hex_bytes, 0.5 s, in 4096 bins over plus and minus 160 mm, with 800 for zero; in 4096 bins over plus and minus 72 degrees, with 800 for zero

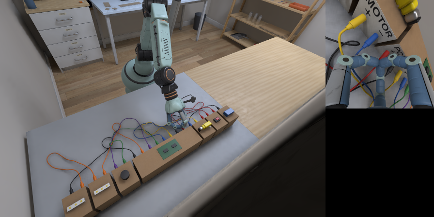R 127 598 371, 38 72 -59, -58 -31 -75, 1, tips 0 -10 131, 7 3 128, -7 6 132. Base. Camera 636, 5 78 63, 100 -6 0

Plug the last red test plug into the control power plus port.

7B082F67C8007FF843A238006E58238B185F830704893833800800800
